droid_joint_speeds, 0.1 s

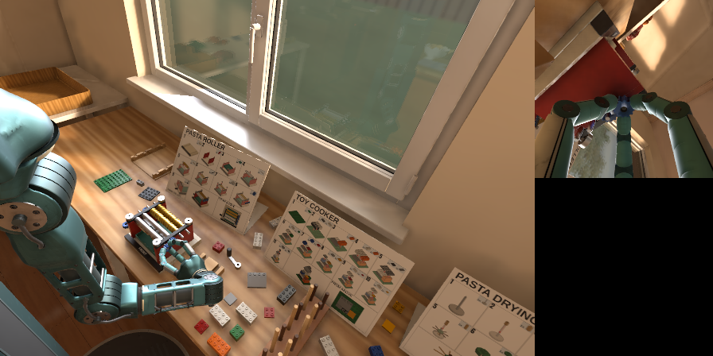R joints 18 -4 86 51 -98 -134, 296 148 99, -26 96 0, -36 -10 93, 18, tips 0 -18 152, 15 9 152, -15 9 152. Torso joints 654. Base. Camera 161 -458 918, 49 58 -64, 81 -57 10

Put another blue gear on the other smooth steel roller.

[-0.05, -0.03, 0.03, 0.01, 0.04, 0.03, 0.98, 0.000, 0.000, 0.000, 0.000, 0.000, 0.000, 0.000, 0.000, 0.000, 0.000, 0.000, 0.000, 0.00]
